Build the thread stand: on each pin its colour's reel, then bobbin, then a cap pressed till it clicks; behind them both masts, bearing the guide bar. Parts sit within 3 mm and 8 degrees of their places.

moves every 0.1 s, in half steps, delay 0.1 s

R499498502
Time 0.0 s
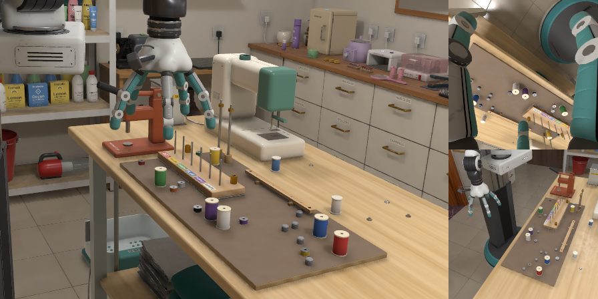C518 R475576517500600500479500598158t500410647i585472647m553573647r447573647l415472647e423443570

R499502502
R499510502e500510500
R497520500e499522502
R497530500e499534502
R500538500e500540500
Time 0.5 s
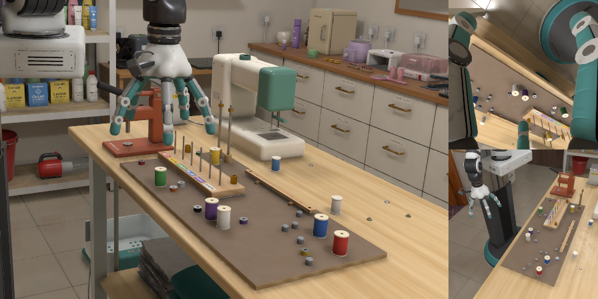C518 R475580517500600500479500598158t500410647i585472647m553573647r447573647l415472647e423448570

R500548500e503544497
R499552502e505546494
R499546502e503542497
R499538502e499540502
R497540500e500542500
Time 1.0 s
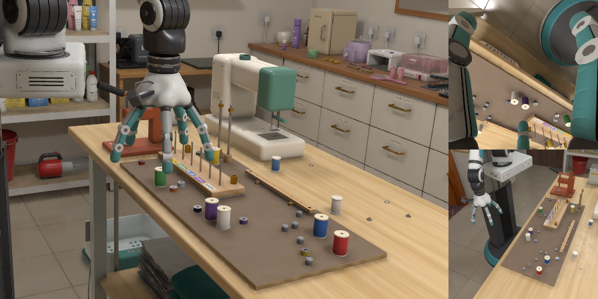C518 R475593518500600500479500598158t500410647i585472647m553573647r447573647l415472647e423459569

R497538500e500542500
R500538500e500540500
R500538500e500540500
R499540502e500540500
R499538502e499540502
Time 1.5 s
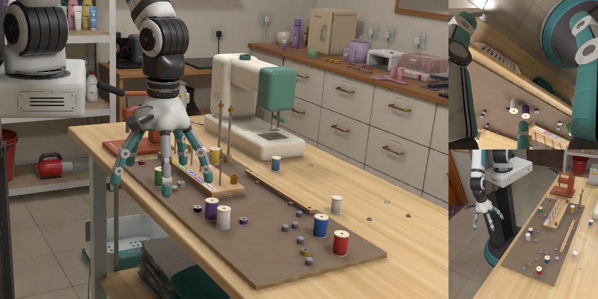C518 R475604518500600500479500598158t500410647i585472647m553573647r447573647l415472647e424471569

R499538502e499540502
R498540499e500540500
R498540499e500540500
R499538502e499540502
R499538502e499540502
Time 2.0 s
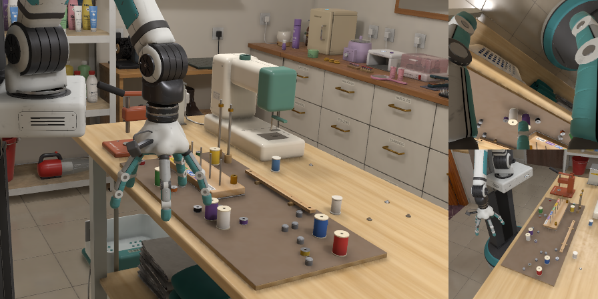C518 R475617518500600500479500598158t500410647i585472647m553573647r447573647l415472647e423482569

R499538502e499540502
R500540500e500542500
R500540500e500542500
R499534502e497540503
R497524500e492536506
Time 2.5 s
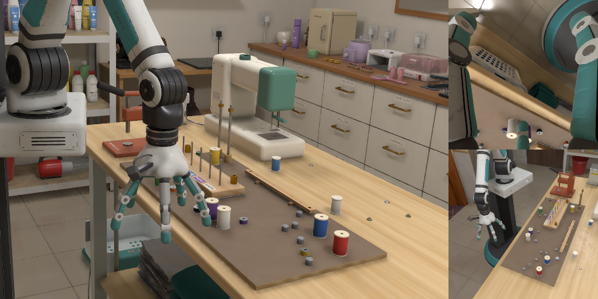C518 R475626517500600500479500598158t500410647i585472647m553573647r447573647l415472647e423493569

R497514500e496522505
hold
hold
R502502504500508500500t500502500i498501500m499498500r501498500l502501500
R505502509500514500500t500506500i494502500m497495500r503495500l506502500
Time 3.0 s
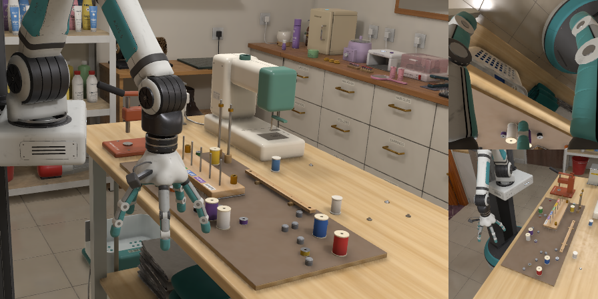C518 R475628518500600500482500598158t500411647i585472647m553572647r447572647l415472647e423496570

R507502516500518500500t500509500i492503500m495493500r505493500l508503500
R512502523500518500500t500510500i490503500m494492500r506492500l510503500
R517504530500518500500t500509500i490503500m494492500r506492500l510503500
R520504532500518500500t500507500i490503500m493491500r507491500l510503500
R523504538500518500500t500506500i490503500m494491500r506491500l510503500
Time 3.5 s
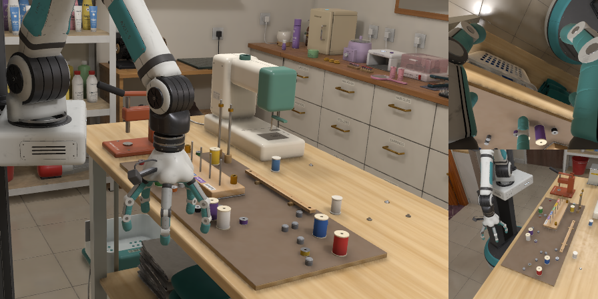C518 R479629524500600500498500600134t500425647i571477647m544560647r456560647l429477647e424495572

R525504542500516500500t500505500i490503500m494491500r506491500l510503500
R525506545501516498500t500506500i490503500m494491500r506491500l510503500
R525506545501518498500t500507500i490504500m493491500r507491500l510504500
R525504545500518500500t500508500i489504500m493491500r507491500l511504500
R527504543500518500500t500509500i489504500m493491500r507491500l511504500
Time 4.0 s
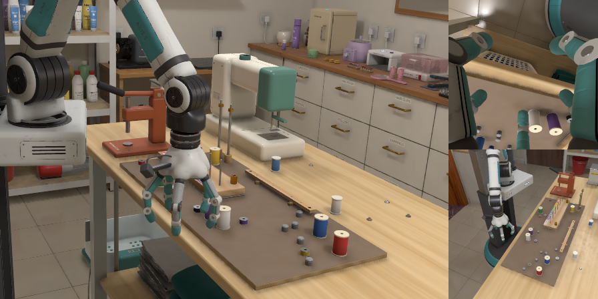C518 R487631536500600500515500599105t500434647i556482647m534547647r466547647l444482647e427496575

R525504542501518498500t500509500i489503500m493491500r507491500l511503500
R525504542501518498500t500509500i489503500m493491500r507491500l511503500
R525504545500516500500t500508500i489504500m493490500r507490500l511504500
R527504543500516500500t500509500i489504500m493490500r507490500l511504500
R527504543500518500500t500510500i489504500m493491500r507491500l511504500
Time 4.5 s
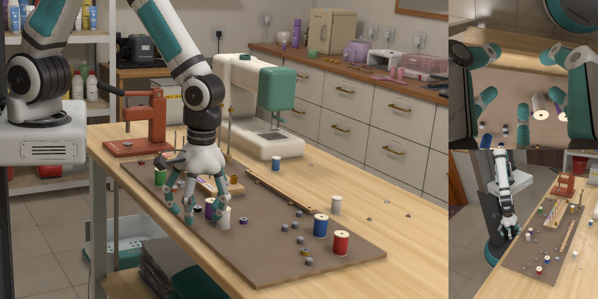C518 R494632547500600500531500595074t500448647i540487647m524533647r476533647l460487647e431496579

R525504542501518498500t500511500i494502500m496495500r504495500l506502500
R524506543501518498500t500511499i495501499m498497499r502497499l505501499
R524506543500518500500t500511499
R525504542500516500500t500506500
R526502540501516498500t500505500
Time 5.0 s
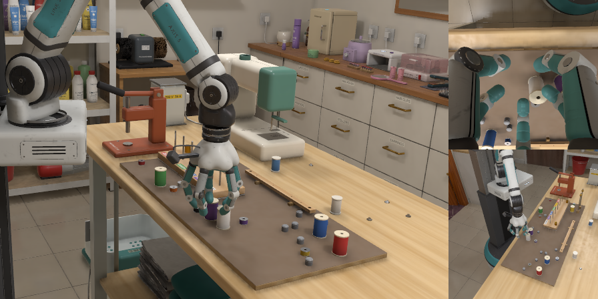C518 R502634559499600500547501588054t500464646i532489646m520528646r480528646l468489646e435498583

R522504536501518498500t500503499i493502498m496494498r504494498l506502498
R517504533500518500500t500501500i500500501m500500501r500500501l500500501
R514504524500516500500t500504499i496502499m497496499r503496499l504502499
R512504517501514498500t500500501i503499501m502502501r498502501l497499501
R507506511
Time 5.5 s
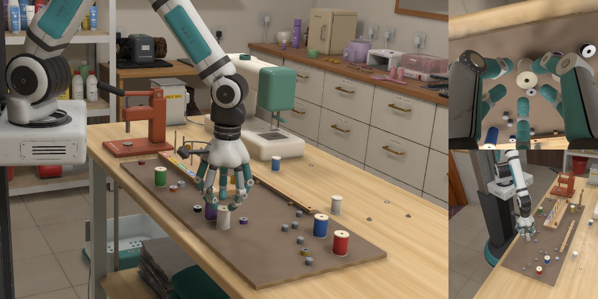C518 R507635567500600500560500580047t500468646i529490646m518525646r482525646l470490646e439499585

R501506506
R499504502t500499500
Rm500501500r500501500
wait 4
R496498499
hold
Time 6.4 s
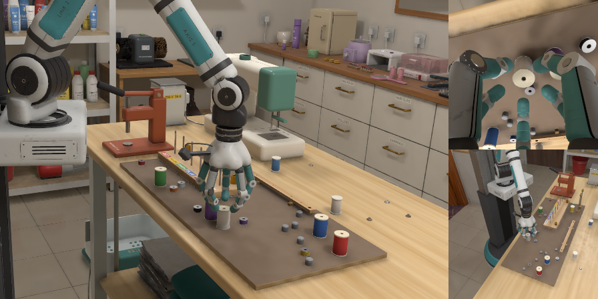C518 R507636568500600500560500580052t500466647i532489646m520527646r480527646l468489646e439499585

R497498497
hold
R498498499
Rt500502500i499501500m499499500r501499500l501501500
R497506500t500505500i496502500m497496500r503496500l504502500
R497512503t500505500
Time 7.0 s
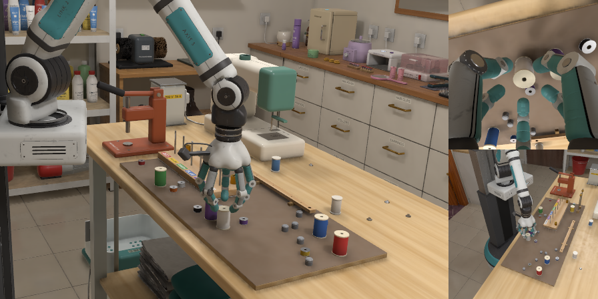C518 R507636568500600500560500580050t500467647i532490646m520527646r480527646l468490646e440500585

R497516503t500505500i496501500m497496500r503496500l504501500
R497516500t500505500i495501500m497496500r503496500l505501500
R498514499t500505500m497496500r503496500
R498508499t500505500i495501500m497496500r503496500l505501500
Rt500505500i495502500m497496500r503496500l505502500
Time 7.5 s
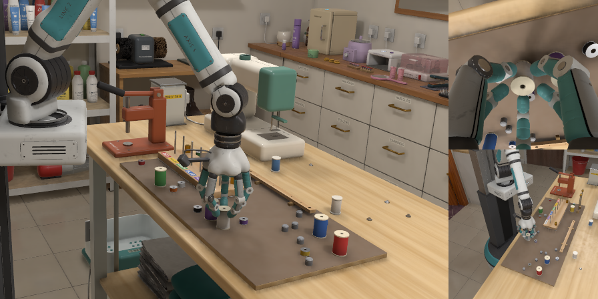C518 R507641568500600500560500580035t500475647i525492647m515521647r485521647l474492647e442501585

Rt500505500i495502500m497496500r503496500l505502500
Rt500505500i495502500m497496500r503496500l505502500
R497496500t500500499i495502500m500499500r500499500l505502500
R497482500i495502499m500500499l500500499
R499462504500498500500t500505497i496501497m496495497r504495497l505502497
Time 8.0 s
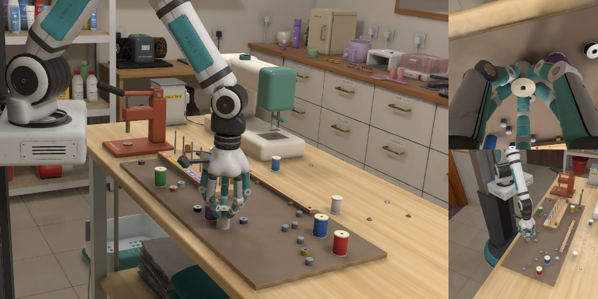C518 R507640568500600500560500580029t500478647i520494647m514519648r487518647l479493648e441500585

R497438519500494500500t500510496i491503494m492489494r508490494l510503494
R496422536500490500500t500513495i486504492m490485492r511485491l516505492
R494428563500490500500i486504492m490486492l516505492
R494446586500490500500
R493462599500490500500
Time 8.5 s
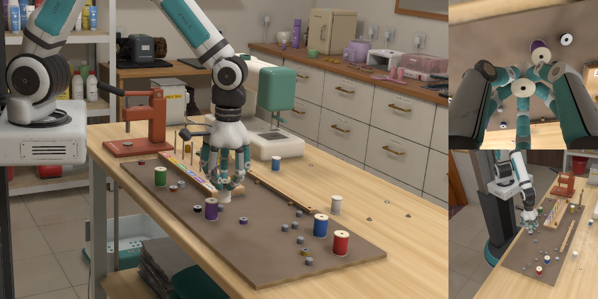C518 R506624579500600500555500584026t500480647i519494646m513517647r488517647l481493646e429494592

R494470601502490501500
R492474603502490501500
R492476603502490501500l514506493
R492478597502490501500
R494480586503492500500
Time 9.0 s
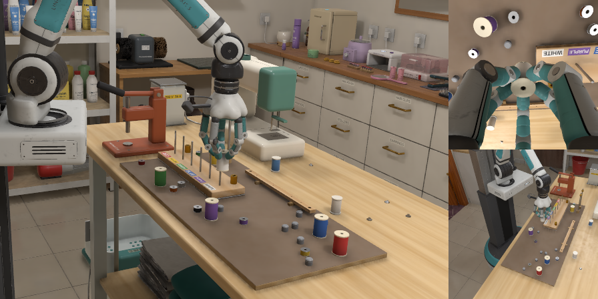C518 R505616607500600499547501588026t500480647i519494646m513517647r488517647l480493646e424492600

R497488563501494498500
R498496537500494500500
R497500516
Rm489487492l514507492
R497500497503500500500
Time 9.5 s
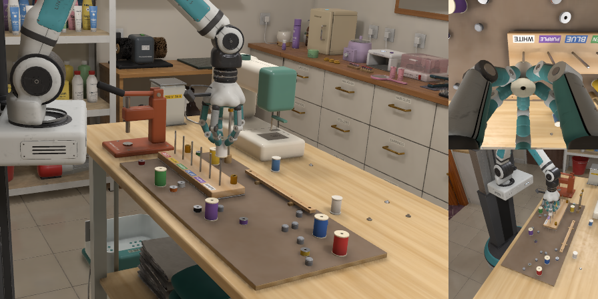C518 R504615619500600499542501591026t500480647i519494646m513517647r488517647l480493646e424492603

hold
hold
hold
R498502496
R498506496498500499500
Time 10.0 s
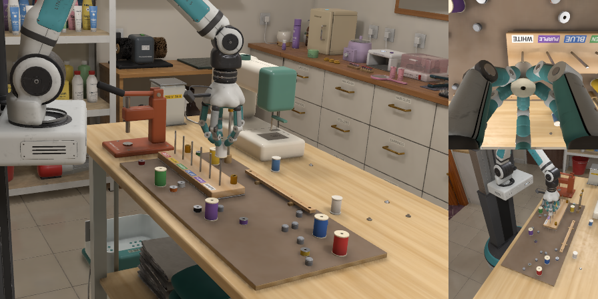C518 R504615619500600500542500591026t500480647i519494646m513518647r488517647l480493646e424492602

R497508497
R498508499
R500510497i486503493
R500510497
hold
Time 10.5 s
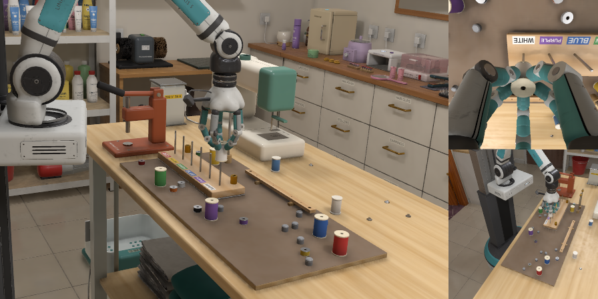C518 R504618619500600499542501591026t500480647i519494646m513518647r488517647l480493646e426492603

hold
R497498497500500500500
hold
R498498499
hold
R498504499
R498516499
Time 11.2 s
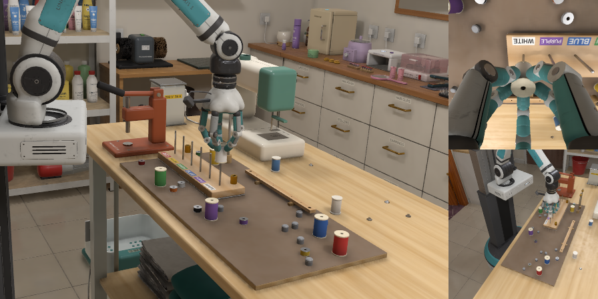C518 R504618619500600499542501591026t500480647i519494646m513518647r488517647l480493646e426493603

R498532499
R500548497
R497556497i486502493r511487491l514508491
R497550497
R497536497
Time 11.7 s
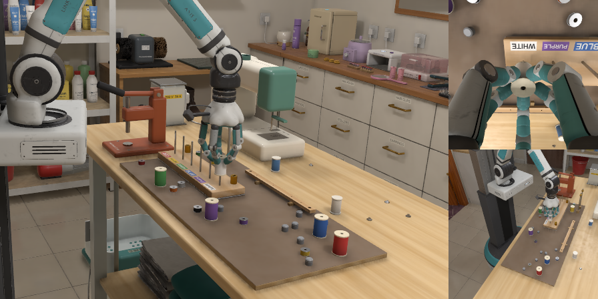C518 R504630619500600499542501591026t500480647i519494646m513518647r488518647l480494646e434496605

R497524497
R498514499
hold
Ri486503492m488487491r509486491l514506492
hold
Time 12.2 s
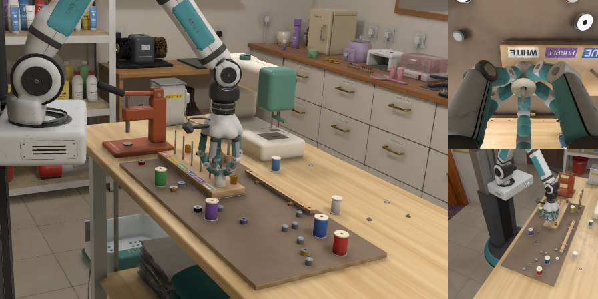C518 R504635619500600499542501591026t500480647i519494646m513518647r488518647l480494646e436497605

hold
Rt500505498i493502497m494493496r505493496l507504497
R498498499500502500500t500501500i500500501m501500500r501500500l500501500
Rt500499500i501500500r500501500l499500500
Rm501501500
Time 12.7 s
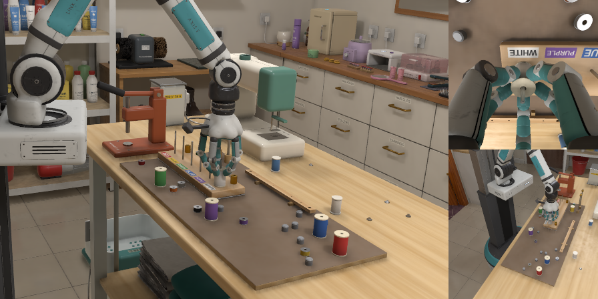C518 R504635619500600499543501590029t500479647i520494647m514519647r487519647l479493647e436497605

Rt500499499i501499499r500500499l500500499
Rr500501499l499500499
Rt500495500i505498500m503504500r497504500l496499500
R497496497t500490500i508497500m504506500r495507500l491497500
R497480497t500488500i511497500m506508499r493508500l489496500
R502460494t500492500m504506500l492497500
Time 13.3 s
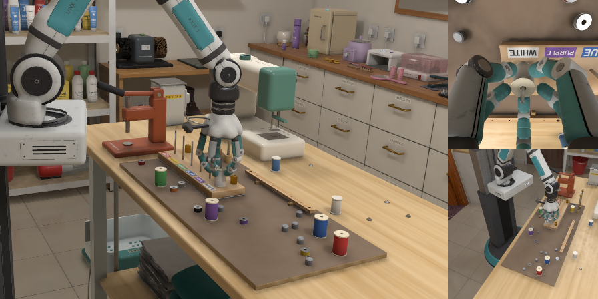C518 R504633619500600499543501590044t500469647i527491646m518524647r483525647l472491646e435497605

R517448480m502504500r497503500
R535450464
R557474444
R572500430
R578514422
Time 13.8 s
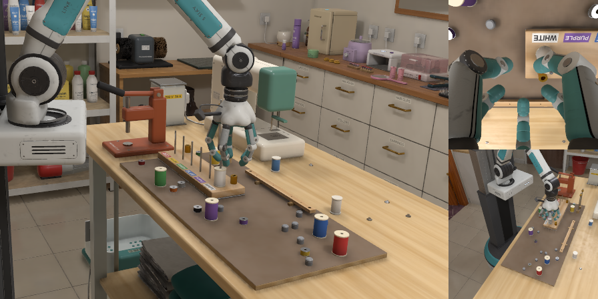C518 R516625608500600499543501590052t500466647i532490646m520528647r480528647l467489646e438498601

R579514420
R578514422
R575514422
R578514422
R578514422501500498500
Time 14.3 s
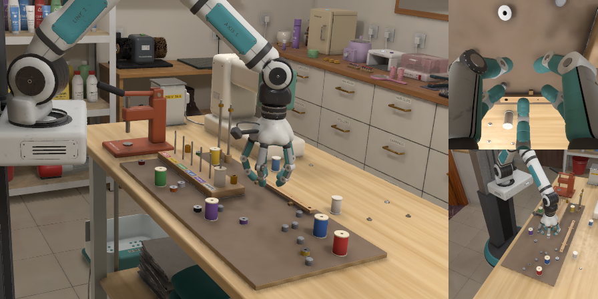C518 R537629586499600499543501590052t500466647i532490646m520528647r480528647l467489646e454509592

R578514422
R577514423
R573514428
R568514434
R548514452
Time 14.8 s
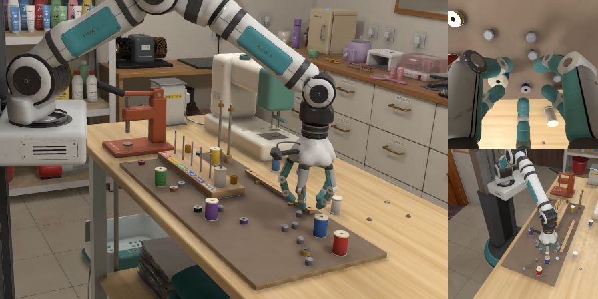C518 R558634566499600500543500590052t500466647i532490646m520528647r480528647l467489646e468526583

R529514472498498499500
R510508488
hold
hold
hold
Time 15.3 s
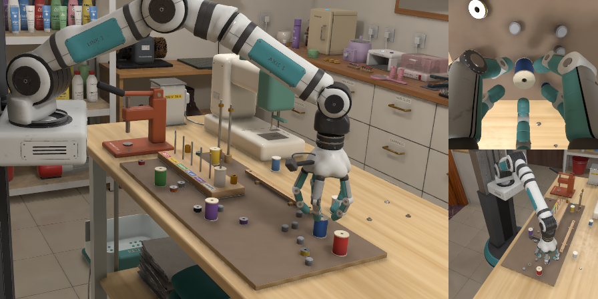C518 R562636562500600500542500591052t500466647i532490646m520528647r480528647l467489646e471531581

hold
hold
R499498502
R500496503
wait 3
R497506500t500504500i497500500m498497500r502497500l503501500
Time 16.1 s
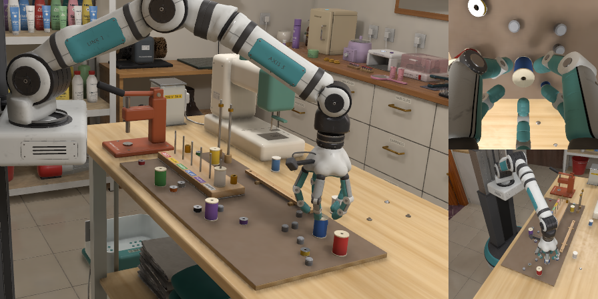C518 R562636563500600500542500591052t500466647i532490646m520528647r480528647l467489646e471531581

R497514500t500505500i496501500m497495500r503496500l504501500
R497520500t500505500l504501500
R497518500t500505500i496501500m497495500r503496500l504501500
R497512500t500505500i496501500m497495500r503496500l504501500
R497506500t500505500i496501500m497496500r503496500l504502500
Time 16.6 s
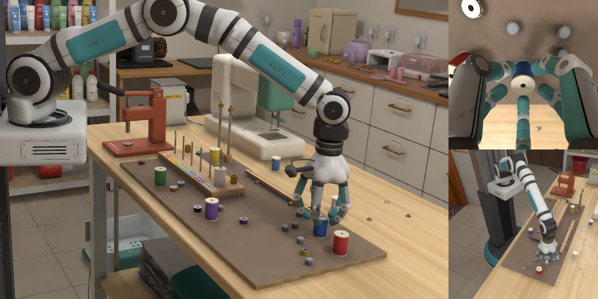C518 R562640563500600500542500591038t500473647i527491646m516522647r484523647l472491646e472533581

R497502500t500505500i496501500m496495500r503496500l504502500
Rt500505500i496502500m496495500r503496500l504502500
Rt500505500i496502500m496495500r503496500l505501500
R497496500t500505500i496502500m496495499r503495500l505501500
R496482502t500500499i496501500m499499499r500500499l505501500
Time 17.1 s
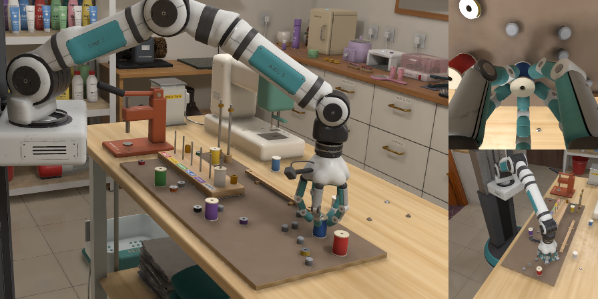C518 R562641563500600500542500591027t500479648i522493646m512517648r487518648l478493647e472533581

R490468509t500500499i495501500r500500499l500500499
R470462533t500505498i497501499m496495497r503495498l504501498
R450464554t500510497i493502496m492490495r507490496l509503496
R438466568t500513494i488504492m490485491r511485492l515505492
R433470574t500513494i486505492m489485491r512485491l517505492
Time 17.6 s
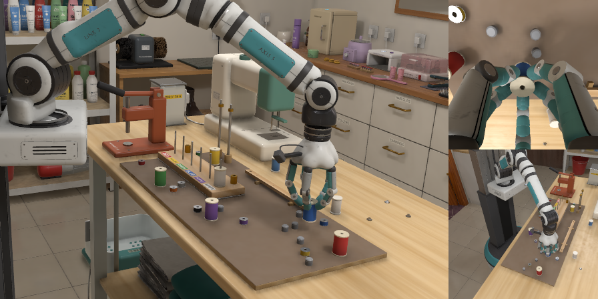C518 R551632575500600499542500591025t500480647i520494646m512516647r487517647l479494646e464520587

R431472573
R431472573r511486491
R431472573l515504492
R431472573502500501500
R434472573
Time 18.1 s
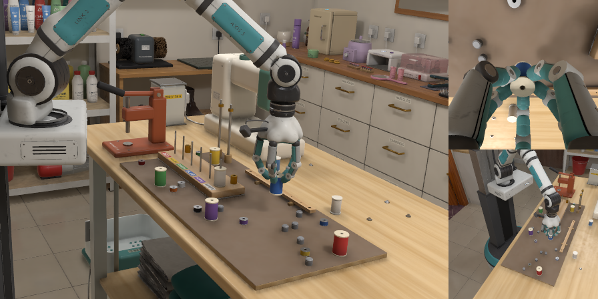C518 R533625596500600500542500591024t500480647i520494646m512515647r488517647l479494647e450505596

R433472571
R433472571
R433472571
R433472574
R433474574
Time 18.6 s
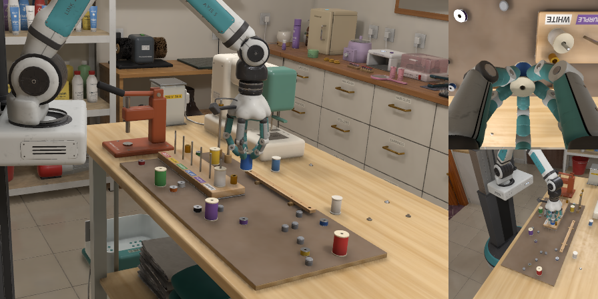C518 R517618614500600500542500591024t500480647i520494646m512515647r488517647l479494647e434496602

R433474571
R433472571
R433472571m488486491l516503492
R434474570
R436486567
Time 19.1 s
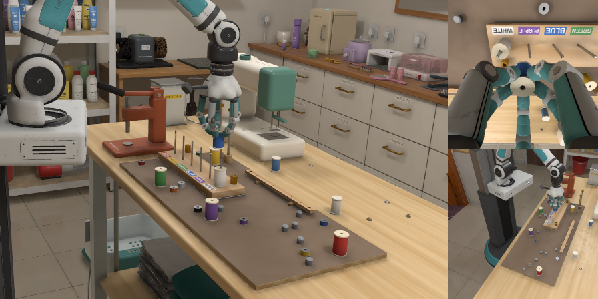C518 R499611634500600499542500591024t500480647i520494646m512515647r488517647l480494647e420491606

R444498560
R464514537
R484524516
R496518502
hold
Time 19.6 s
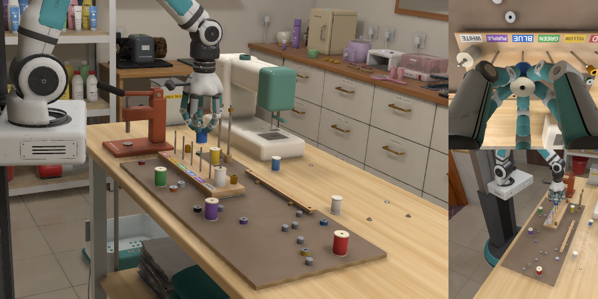C518 R491615644500600500542500591024t500480647i520494646m512515648r488517647l480494647e418490608

hold
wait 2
R500498497
R499498494
hold
Ri487504493m487487490
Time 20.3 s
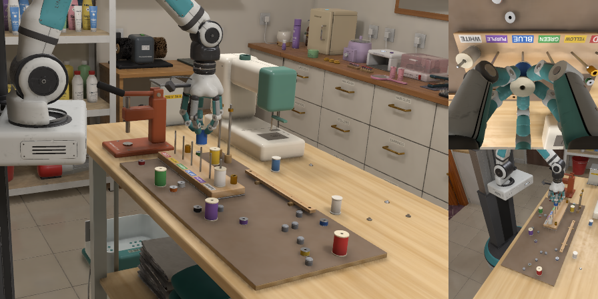C518 R491615643500600500542500591024t500480647i520494646m512515648r488517647l480494647e418490607

hold
hold
R498500499
R500504500496500502500
R500508500
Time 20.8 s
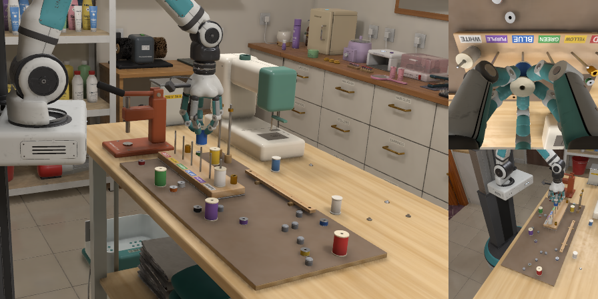C518 R491615644499600499542502591024t500480647i520494646m511516647r487517647l479493647e419491608

R500510497
R498508496
R498508496500500500500
R498508499
hold
